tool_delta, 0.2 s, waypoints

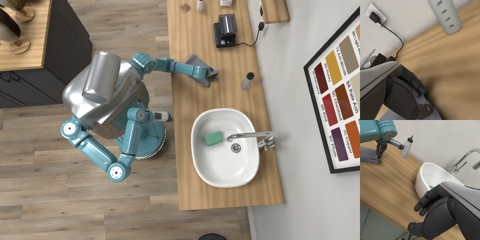R -138 1214 387, 3 99 14, 100 -2 -1, 25, tips 15 26 124, 21 66 125, 4 67 125. L 157 1363 710, 1 100 2, -75 2 -66, 24, tips 14 -23 124, 21 -61 126, 4 -64 126. Camera 2260, -4 95 30, 100 4 0

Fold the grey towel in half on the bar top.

R500501500500500500501t500500500i500500500m500500500 L500500505500500500494t501500500i500506500m500506500
